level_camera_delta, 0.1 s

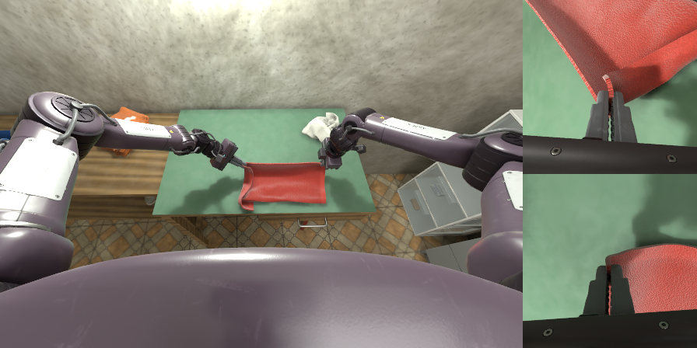R 256 676 439, 0 98 21, 3 21 -98, 3. L -77 675 430, 68 73 2, -60 57 -56, 3. Base. Head 0 60. Camera 759, 0 87 50, 100 0 0

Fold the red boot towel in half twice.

R499512512496500500501 L500514512500500505498 E500500
